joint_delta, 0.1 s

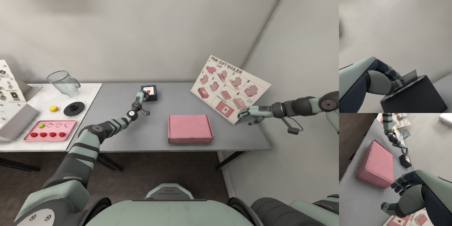R joints 113 84 77 96 66 -36 -130, 435 -371 991, 6 12 -99, 45 88 14, 35, tips 13 15 104, 18 63 105, 4 64 105, -10 64 102. L joints 70 22 49 46 -51 23 -60, 733 155 889, 78 -40 -48, -55 -8 -83, 0, tips 13 -37 103, 17 -43 104, 3 -44 106, -11 -44 103. Torso joints 726. Base. Head 0 52. Camera 130 -2 1452, 61 0 -79, 0 -100 0

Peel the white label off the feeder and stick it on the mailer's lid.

R500500500501500500500501t500500500i500500500m500500500r500501500 L515514497536507508492500t505468478i500520489m501514492r502508496 B500500500
